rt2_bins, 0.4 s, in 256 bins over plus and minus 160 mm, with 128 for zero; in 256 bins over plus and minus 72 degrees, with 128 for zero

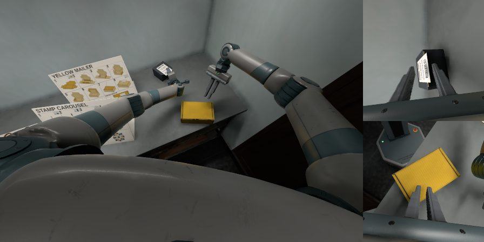R 630 -60 165, -36 22 -91, 53 85 0, 14. L 861 245 90, 84 45 -30, -18 -29 -94, 44. Base. Camera 119 11 801, 44 8 -90, 18 -98 0

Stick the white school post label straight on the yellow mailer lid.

0 128 128 128 128 128 128 226 129 129 128 128 129 127 167 128 128 128
